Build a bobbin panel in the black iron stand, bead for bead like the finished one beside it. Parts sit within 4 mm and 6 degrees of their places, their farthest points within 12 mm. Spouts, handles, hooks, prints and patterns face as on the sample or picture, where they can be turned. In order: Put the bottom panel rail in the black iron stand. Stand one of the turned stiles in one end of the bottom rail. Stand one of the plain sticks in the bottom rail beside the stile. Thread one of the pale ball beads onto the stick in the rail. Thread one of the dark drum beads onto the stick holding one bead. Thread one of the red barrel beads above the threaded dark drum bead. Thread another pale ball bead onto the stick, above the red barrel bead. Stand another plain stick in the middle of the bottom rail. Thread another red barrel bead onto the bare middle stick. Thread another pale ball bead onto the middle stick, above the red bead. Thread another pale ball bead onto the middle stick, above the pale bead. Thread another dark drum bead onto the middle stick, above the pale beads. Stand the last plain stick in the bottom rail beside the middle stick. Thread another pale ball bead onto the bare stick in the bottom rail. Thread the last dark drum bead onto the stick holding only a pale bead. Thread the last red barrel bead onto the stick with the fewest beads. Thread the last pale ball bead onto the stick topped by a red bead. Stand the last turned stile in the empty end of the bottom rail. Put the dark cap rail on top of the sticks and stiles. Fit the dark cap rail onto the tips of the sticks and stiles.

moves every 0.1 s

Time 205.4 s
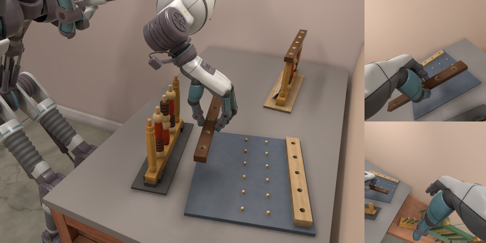C535 R451530357500600500589500454119t521486652i530630654m506630655e348553342 L515615420501600499403502523023t522464653i534420655m509420654e513550539

L460460515501501501500e496474506
L460460515501502501500e496475507
L459462516e495476505
L460465516501501501500e495479503
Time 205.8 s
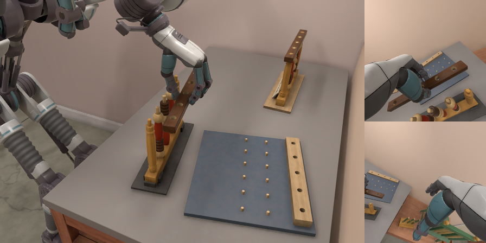C535 R451530357500600500589500454119t521486652i530630654m506630655e348553342 L498599427501600499403501525023t522464653i534420655m509420654e512540543

L463473514e495481500
L469482511e496485499
L478496508
L486508505
